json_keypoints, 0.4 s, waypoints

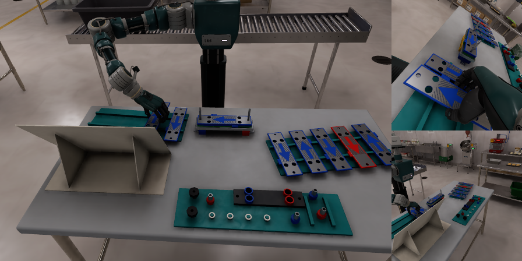R 434 -229 56, -12 1 -99, 12 99 -1, 52, tips 14 12 125, 21 78 125, 4 78 126, -13 78 122, -27 74 110. Base. Camera 1315 31 751, -75 -8 -66, -8 100 -4
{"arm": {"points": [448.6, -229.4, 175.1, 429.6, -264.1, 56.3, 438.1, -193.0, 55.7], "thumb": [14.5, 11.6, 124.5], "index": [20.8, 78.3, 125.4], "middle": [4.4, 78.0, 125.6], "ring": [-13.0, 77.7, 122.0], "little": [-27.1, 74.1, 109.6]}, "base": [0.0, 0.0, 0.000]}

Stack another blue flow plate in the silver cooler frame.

{"arm": {"points": [453.4, -175.0, 220.8, 428.6, -196.5, 102.0, 450.8, -145.0, 101.3], "thumb": [15.4, 36.7, 120.0], "index": [20.8, 66.6, 123.8], "middle": [4.4, 69.9, 123.6], "ring": [-12.8, 75.1, 121.8], "little": [-27.1, 73.9, 109.6]}}
